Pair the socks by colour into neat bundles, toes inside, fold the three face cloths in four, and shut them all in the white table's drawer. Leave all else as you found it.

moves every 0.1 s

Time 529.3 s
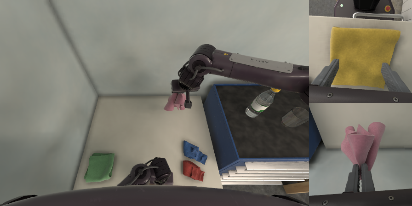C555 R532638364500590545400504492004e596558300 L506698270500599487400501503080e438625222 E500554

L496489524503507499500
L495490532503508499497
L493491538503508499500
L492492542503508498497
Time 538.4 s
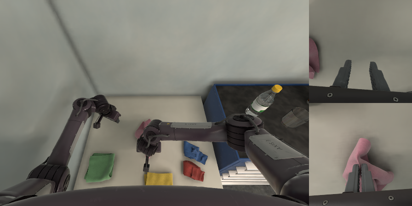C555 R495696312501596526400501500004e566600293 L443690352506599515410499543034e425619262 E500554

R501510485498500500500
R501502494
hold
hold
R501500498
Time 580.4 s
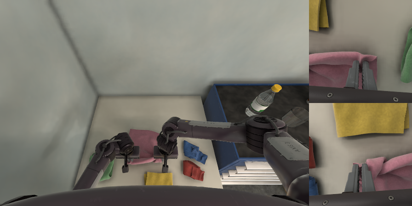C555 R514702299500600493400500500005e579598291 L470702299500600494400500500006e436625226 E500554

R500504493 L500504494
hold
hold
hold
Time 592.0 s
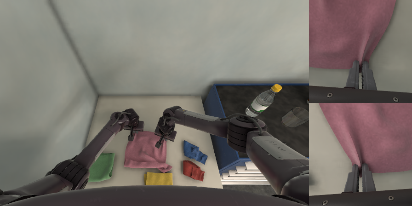C555 R516711333503600508407500538006e567600293 L472711344501600509401500510005e438620265 E500554

hold
hold
hold
R500501499
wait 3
R500487502503496500500 L500487497503499500500
R500472504506492500500 L499473495505498500500
R500465503506492500500 L498466494506498500500
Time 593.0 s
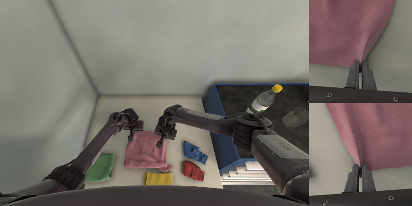C555 R516705333503599512405499532005e573598292 L472705342501599512400500509005e435622259 E500554

R500466500506492499500 L498466492506498500500
R499466500506492499500e515484506 L498466490506498500500
R499467500506492500500 L498467489506498500500
R499468500506493500500 L498467491506497499500
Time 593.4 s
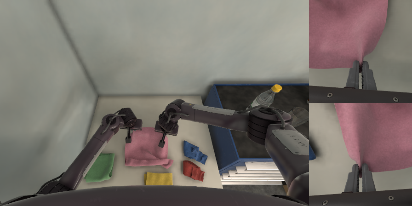C555 R516690334501598522402497520005e581592295 L471690339500598521400499506005e431624249 E500554

R499468499505493499500 L497467492506497499500
R499467500505494499500 L498467494505498500500
R499466501505495499500e507486505 L498467497505498500500
R499466501505495499500e504484507 L498466498505498499500
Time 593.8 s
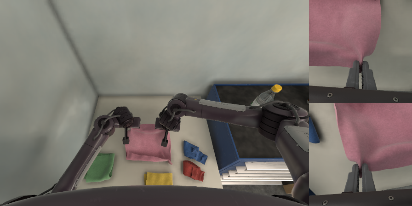C555 R515676334500596529401496510005e586587296 L470676337500596530400500502005e429625242 E500554

R499466503505495498500 L498466498505499500500
R499466503504496498500 L499465499504499500500
R499466504504496498500 L499465500504498500500
R499466505504496498500 L499467501504498500500
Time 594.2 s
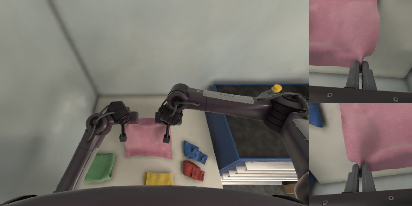C555 R515660336500593536400498503005e587581298 L469660337500593536400500500005e433626238 E500554

R500467506504497499500 L499468503504499500500
R500468509505498499500e499481508 L499468507504500500500
R500468511505498498500e497471512 L499467511505500500500
R499468514504498499500e496465512 L500468514505500500500
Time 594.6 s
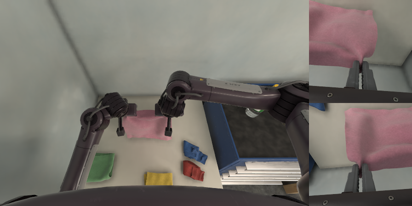C555 R515646340500590543400500499005e587572302 L469646340500591542400500500005e439626240 E500554

R499470514503498499500e496467509 L499470514504500500500
R500481508e498480505 L500482508
Re499492502 L500493502
hold
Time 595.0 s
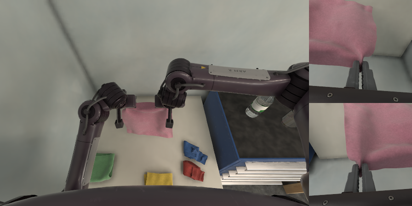C555 R515638344500589545400501497005e586562304 L469638344500589545400500500005e444626243 E500554

hold
hold
hold
hold
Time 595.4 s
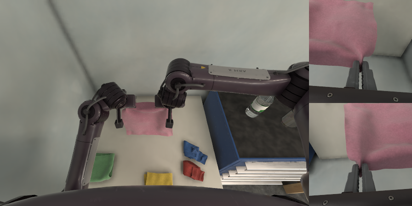C555 R515638344500589545400501497005e586562304 L469638344500589545400500500005e443626244 E500554

hold
hold
hold
hold
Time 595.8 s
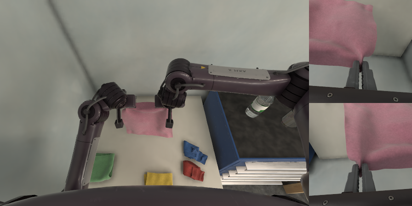C555 R515638344500589545400501497005e586562304 L469638344500589545400500500005e443626244 E500554

hold
hold
hold
R499499498 L500499498
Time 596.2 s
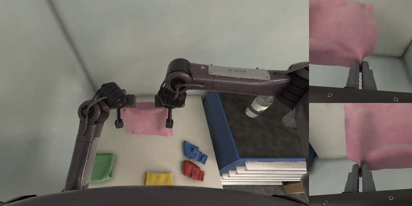C555 R515638344500589545400501497005e586562304 L469638344500589545400500500005e443626244 E500554

hold
R500499498501499500500
hold
R500499499500500500500
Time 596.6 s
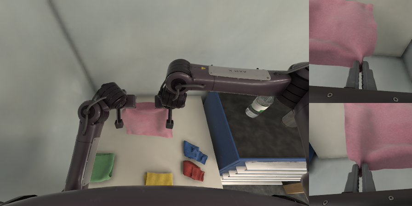C555 R515638344500589546400501497005e587562304 L469638344500589545400500500005e443626243 E500554

R500499499
hold
hold
hold
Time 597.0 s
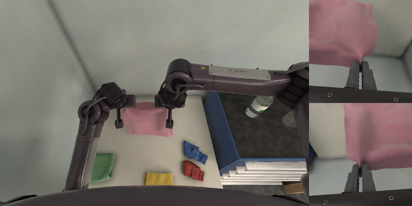C555 R515638344500589545400501497005e586562304 L469638344500589545400500500005e443626243 E500554

hold
hold
R500498533501502501500 L500499533501500500500
R500498565502503501500 L501498565502500500500
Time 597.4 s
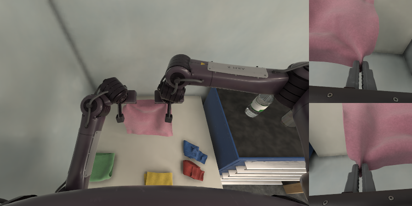C555 R515637355500589547400500499005e586562306 L469638355500589546400500500005e443625250 E500554

R501499570501502501500e484494507 L500498570
R500501550 L499501550
R500509500499500500500 L500510498499500500500
R499522448497500500500 L500523447497500500500
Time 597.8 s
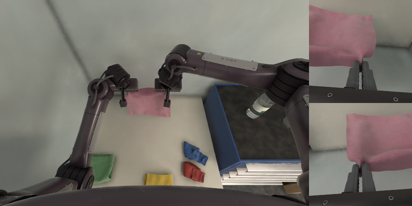C555 R515642362500590544400500500005e581562303 L469642362500590544400500500005e442621260 E500554

R500541415492500501500e512526490 L500542414492500500500
R500559406487500501500e506533489 L501559406487500500500
R499567423485500500500e498533491 L501567423484500500500
R499565447484500500500 L499565447484500500500
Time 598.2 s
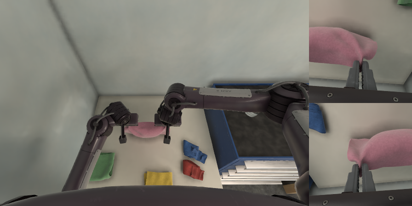C555 R514667331500596527400500500005e585575304 L469667331501596527400501500005e437626238 E500554

R499550468487500500500 L499552467487500500500
R500531480491500500500 L500533479491500500500
R500513488 L500514487
L500502493499500500500
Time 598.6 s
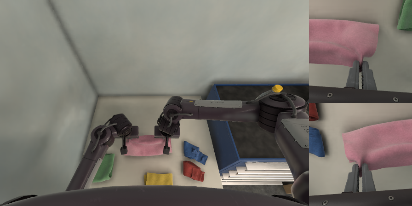C555 R514679321500599516400500500005e583582299 L469679321501599516400501500005e437626230 E500554

hold
L500499499
L500500500
hold
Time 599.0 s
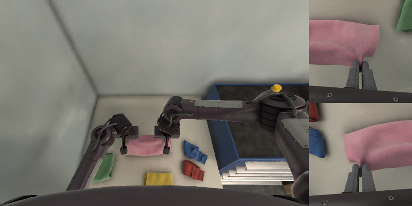C555 R514679322500599516400500500005e583582300 L469679322501599516400501500005e437626230 E500554

hold
hold
hold
hold
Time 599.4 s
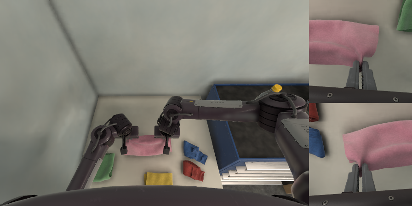C555 R514679322500599516400500500005e583582300 L469679322501599516400501500005e437626230 E500554

hold
hold
R500507496498500500500 L500507493498500500500
R500514493497500500500 L500514487497500500500
R500517493496500500500 L500517488497500500500
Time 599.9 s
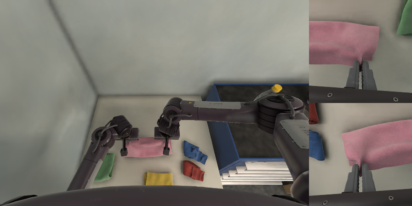C555 R514682321500599514400500500005e582584299 L469682319501599513400501500005e436626229 E500554

R500517495497500500500 L500517492497500500500e496500507
R500519498498500500500 L500519496497500500500
R500519501e492505500 L500519500
R500519501499500500500 L500519502499500500500
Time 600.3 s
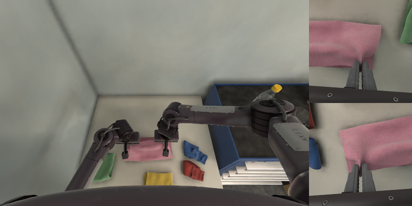C555 R514691320500600510400500500005e579587298 L469691318500600510400500500005e434626232 E500554

R500517503 L500518503499500500500
R500516506 L500516506
R500515509 L501515509
R501515512 L500514513
